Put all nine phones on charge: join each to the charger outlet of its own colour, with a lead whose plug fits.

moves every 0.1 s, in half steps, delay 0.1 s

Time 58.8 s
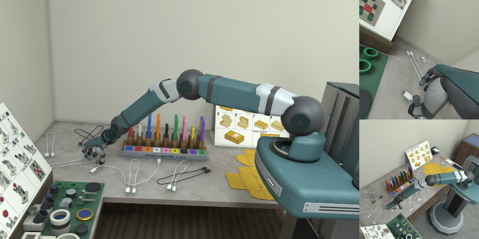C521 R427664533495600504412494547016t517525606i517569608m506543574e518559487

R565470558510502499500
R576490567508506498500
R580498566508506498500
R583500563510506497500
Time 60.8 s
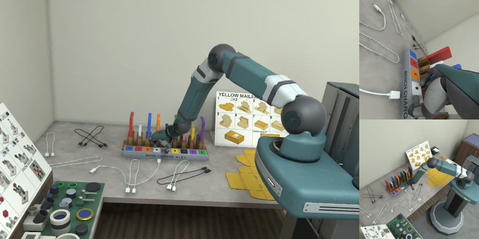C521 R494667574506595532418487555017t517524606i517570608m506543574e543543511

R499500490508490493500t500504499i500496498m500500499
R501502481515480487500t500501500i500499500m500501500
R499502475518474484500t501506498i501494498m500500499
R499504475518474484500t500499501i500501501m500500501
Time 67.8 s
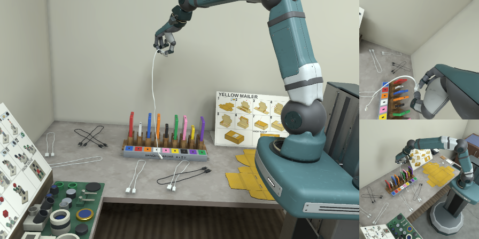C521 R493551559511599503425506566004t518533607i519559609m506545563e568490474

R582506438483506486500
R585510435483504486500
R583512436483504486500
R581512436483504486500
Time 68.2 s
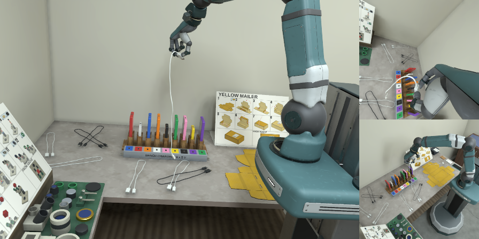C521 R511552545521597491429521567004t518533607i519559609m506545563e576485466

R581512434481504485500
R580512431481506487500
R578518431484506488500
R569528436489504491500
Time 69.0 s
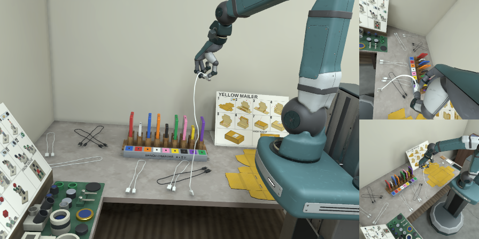C521 R533567524525595483434529569004t518533607i519559609m506545563e591481447

R468586524527498521500
R460590526522498518500
R451590531515500514500
R443586533507502510500
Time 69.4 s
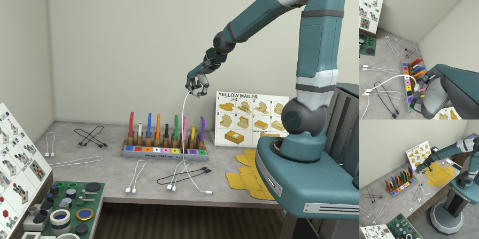C521 R525586530512599500430508571004t518533607i519559609m506545563e587481452

R439586533502502508500
R439584533500502508500
R436584531500502508500
R441580528
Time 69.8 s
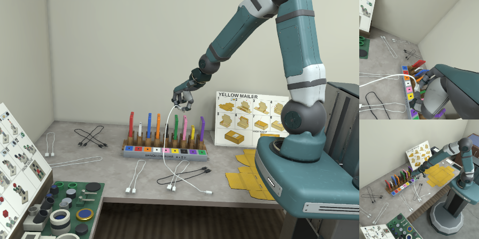C521 R512604538506600501431503573004t518533607i519559609m506545563e573487469

R463550515501500504500
R485518505
hold
hold
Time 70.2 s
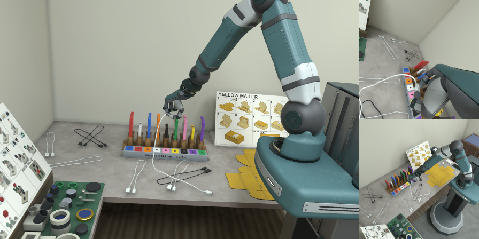C521 R506613541503600501431501573004t518533607i519559609m506545563e564493479

hold
hold
hold
hold
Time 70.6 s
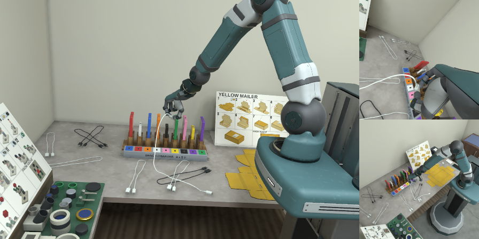C521 R506613541503600501431501573004t518533607i519559609m506545563e564493479

hold
hold
hold
hold
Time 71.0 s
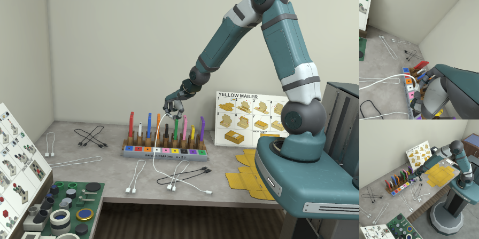C521 R506613541503600501431501573004t518533607i519559609m506545563e564493479

R472536512499500502500
R446570522500502506500
R433586528498502507500
R435584526498502507500
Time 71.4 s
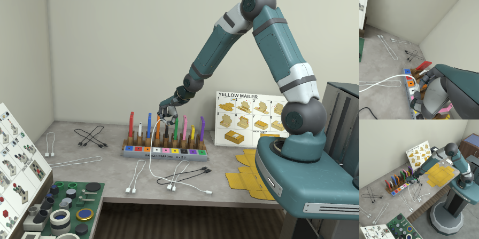C521 R498623544501600501432500573004t518533607i519559609m506545563e558498484

R436582523500502508500
R433582522500502508500
R432582522500502508500
R433582520500502506500
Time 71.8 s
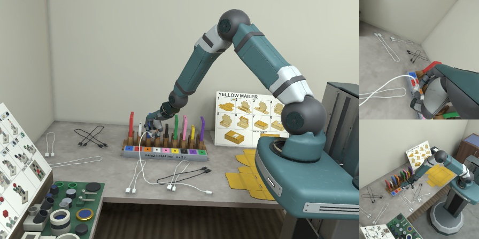C521 R484641550496600499433498574004t518533607i519559609m506545563e545515494

R432582518498502507500
R435578519498504509500
R447566524496512514500
R463548530493522519500
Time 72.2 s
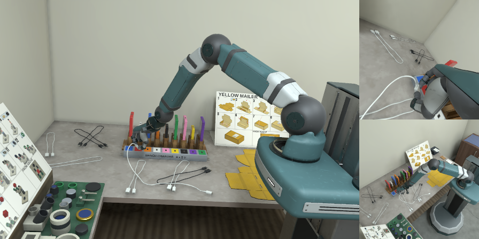C521 R470658554491600497435496576004t518533607i519559609m506545563e535534500

R482524530492528521500
R497506532490530524500
R503500530490530522500
R505500530490528522500
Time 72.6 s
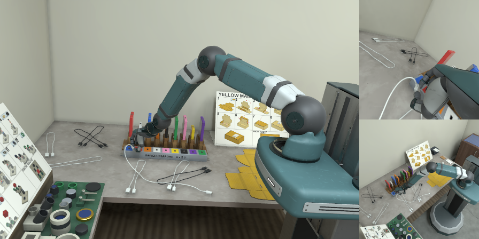C521 R466663561474596494453493588004t518533607i519559609m506545563e533544503

R507502531490528522500
R507502531490528522500
R507500529490526522500
R507500531490526524500
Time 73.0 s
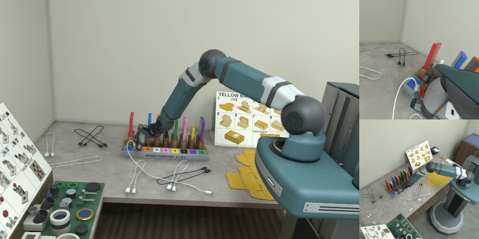C521 R466663567457590493474495596004t518533607i519559609m506545563e535547506

R507502531490528524500
R507502531488526524500
R508502529488526522500
R508502529490524522500
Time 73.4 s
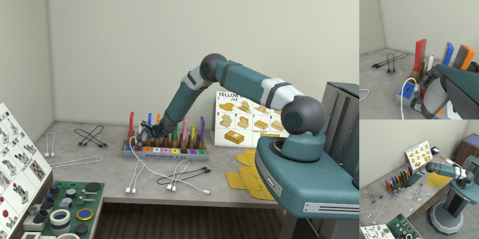C521 R467663574441581496494500600004t518533607i519559609m506545563e536551508

R506500519494514514500
hold
hold
hold
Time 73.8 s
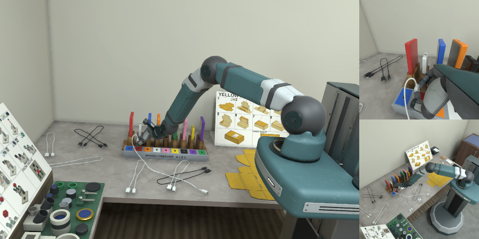C521 R467663577434575499503504600004t518533607i519559609m506545563e537553509

R500500500500500500500
hold
hold
hold
R499504498501496496500
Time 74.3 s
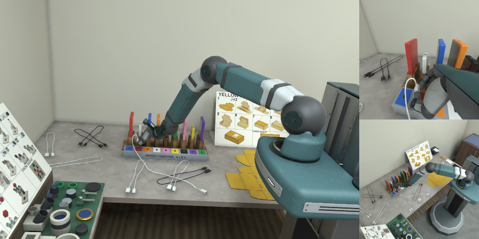C521 R467663577434575499503504600004t518533607i519559609m506545563e537553509

R499510496500494492500
R499512498500496494500
R500512500
R500512500
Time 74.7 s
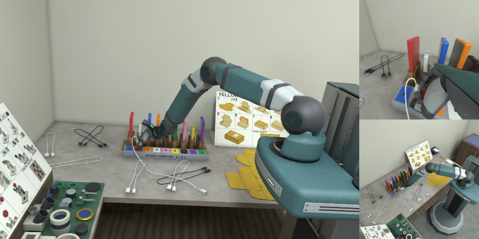C521 R467665577437578497500504600004t518533607i519559609m506545563e537554509

R500512500t502526482i506474477
R502510499
hold
hold
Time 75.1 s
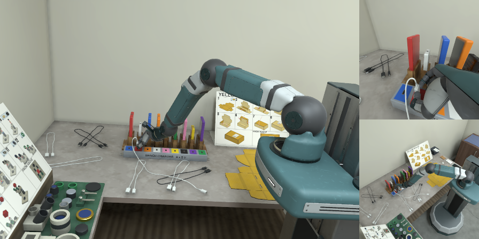C521 R467666577437578498500503600004t518533607i519559609m506545563e537556510

R502508499
R504506499
R506506500
R508506500498502499500
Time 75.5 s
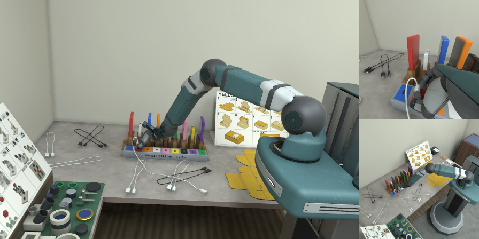C521 R468666577437578498500503600004t518533607i519559609m506545563e537555510

R508506500
R508502500499500498500
R507502502502496493500
R505502503503492489500
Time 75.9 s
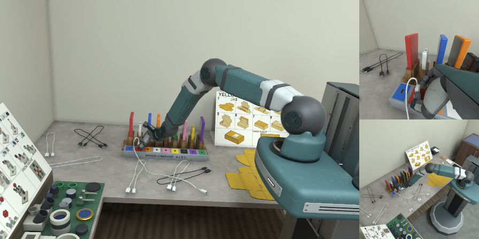C521 R469667577438578497501504600004t518533607i519559609m506545563e537555510

R503502503506488486500
R501502504509486487500
R501502504510490493500
R503502503510494497500
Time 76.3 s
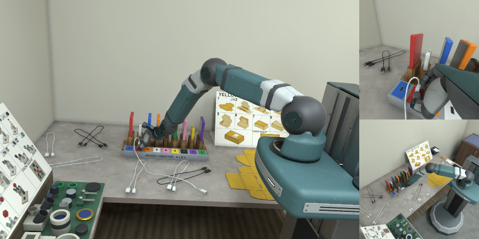C521 R469667577445584496493500600004t519533607i519559609m506545563e537555510

R502502501506496500500
R504502499
hold
R502502501
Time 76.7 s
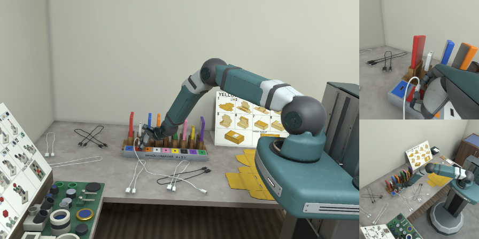C521 R469667577446584498489495599004t519533607i519559609m506545563e537555510

hold
hold
R500504500t501527481i506474478
R498506501499498498500
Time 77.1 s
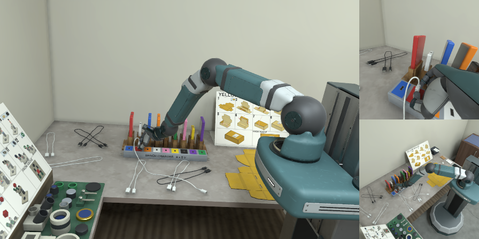C521 R469667577446584498489495599004t519533607i519559609m506545563e537555510

R498508501500494494500
R498508501502492491500
R500510500499502502500
R502510499498510513500
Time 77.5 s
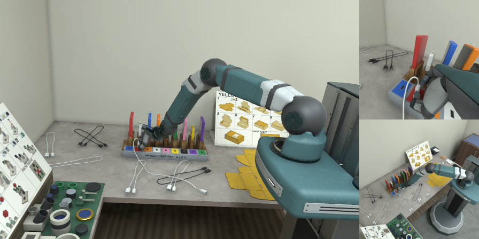C521 R469667577449586497486495599004t519533607i519559608m506545563e537555510

R502510499499504504500
R500510500500494492500
R498512501500496494500
R499516498500500500500
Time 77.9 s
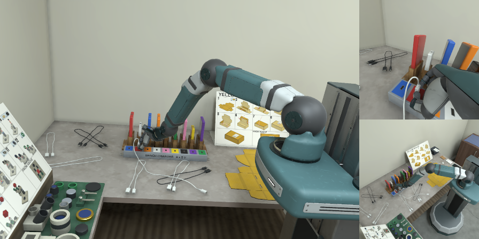C521 R469667577447585498488495599004t519533607i518559608m506545563e537556510

R501520498499502502500
R499522498
Rt503528480i506473479
R499516498
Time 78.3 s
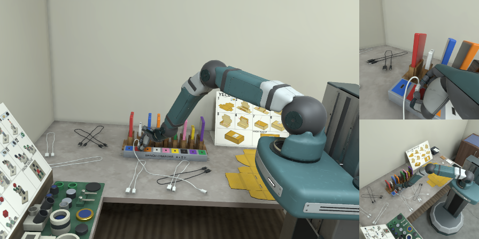C521 R469669577446584498489495599004t519533607i518559608m506545563e537557510

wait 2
R500508500
R500500500500500500500t502522486i505478485
Rt500508496i501492496
R500500500t500499500i500501500
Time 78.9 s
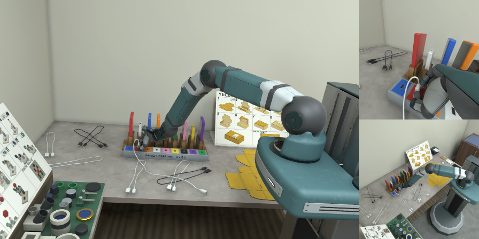C521 R469669577446584498489495599004t519533607i518559609m506545563e537556510

Rt500496501i500503500
Rt500494501i500505500
Rt499490499i499510499m500499505
Rt499494499m500500506
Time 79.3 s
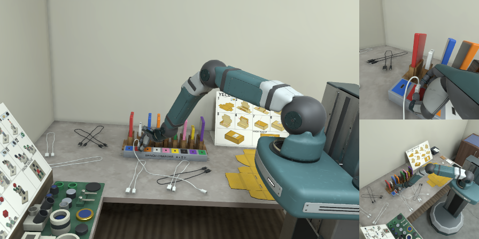C521 R469669576446584498489495599010t519528608i518563609m506545563e537557510

Rt499498499i499505499m500500506
R504494499m500500506
R516464499500502500500i500499500m500499505
R530430495500504500500m500499504
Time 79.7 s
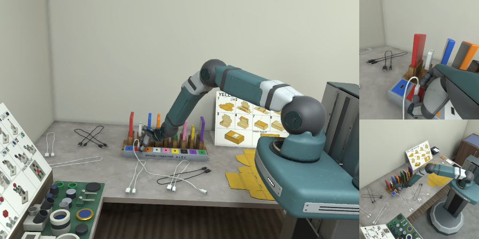C521 R470667576446584498489495599017t518525607i517569608m506545571e537556510

R533416478500502500500
R527420459
R520424446500496500500
R515432445
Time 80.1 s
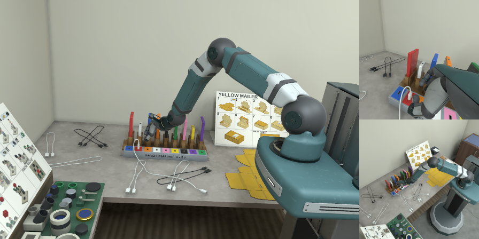C521 R476650571445584499490495599016t518525607i517569608m506544574e541537507

R508458464
R500486485498498499500
hold
hold
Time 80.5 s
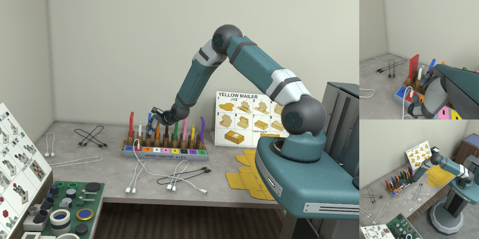C521 R478642564446584498488495599016t518525607i517569608m506544574e543526503

hold
hold
R500500500
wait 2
R543504489500504500500
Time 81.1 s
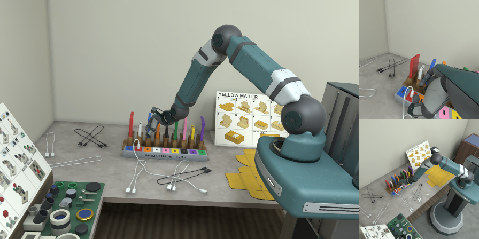C521 R478642564446584498488495599016t518525607i517569608m506544574e543526502

R583512478500508500500
R598514471500510500500
R595514470500510500500
R593516468499510498500
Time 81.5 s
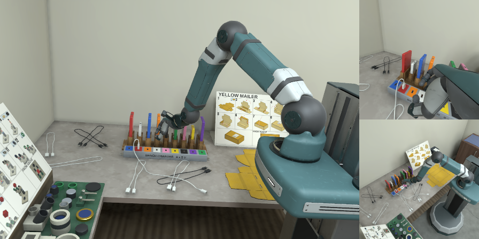C521 R492644560446584501493495600016t518525607i517569608m506544574e547523503

R592516465499510498500
R593516460499510498500
R592516458499510498500
R589516455499510498500
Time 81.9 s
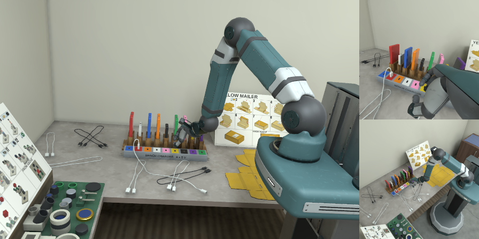C521 R512647552447584505501495600016t518525607i517569608m506544574e553520506

R586516454499512498500
R585516450500512500500
R582516447500512500500
R581516443499512498500
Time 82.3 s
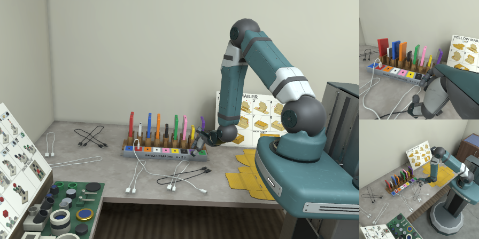C521 R531651542448585510510495599016t518525607i517569608m506544574e558521510

R578518439499512498500
R567526438499510498500
R553534439499506498500
R531538449
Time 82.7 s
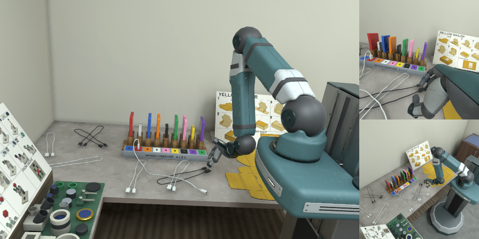C521 R548655529449585514518495598016t518525607i517569608m506544574e562529516

R512538463
R503524480500498500500
R500508494
hold
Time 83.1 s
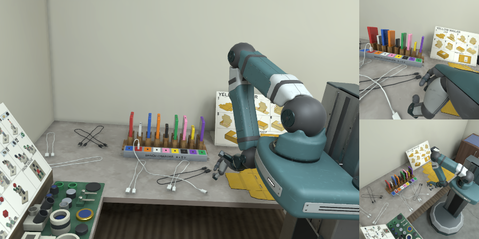C521 R552662520450585514518495598016t518525607i517569608m506544574e561541521

hold
R475528480498490501500
R455554459498482501500
R456556457500482500500
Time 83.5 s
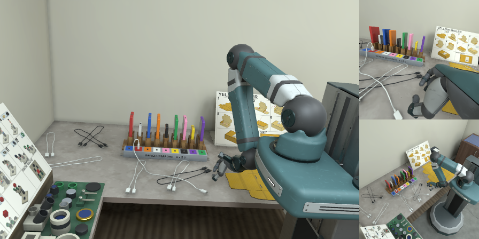C521 R550665518449585512515495599016t518525607i517569608m506544574e558544521

R467544466500486500500
R481536478500490500500
R491530490
R497520497
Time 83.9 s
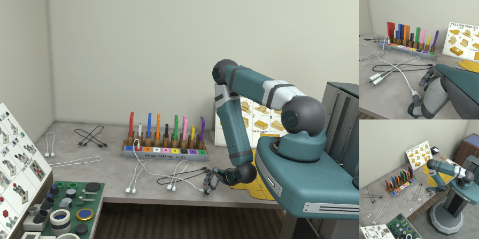C521 R543675511448585506504496600016t518525607i517569608m506544574e548558518

R500512500
R500506500
hold
hold
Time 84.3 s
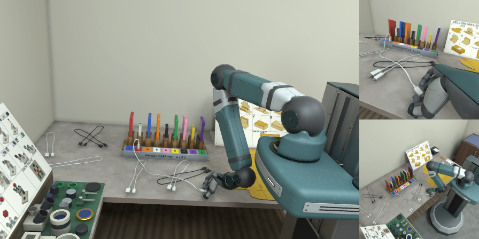C521 R543678511448585506504496600016t518525607i517569608m506544574e548561518

Rt500505500i501495500
hold
Ri500495500
Ri500495500
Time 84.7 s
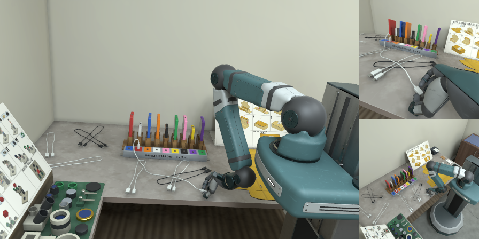C521 R543678511448585506504496600010t518529607i518565608m506544574e548561518

Rt500502500i500495500
Ri501495500
Rt500503500i501495500
Rt500504500i501495500
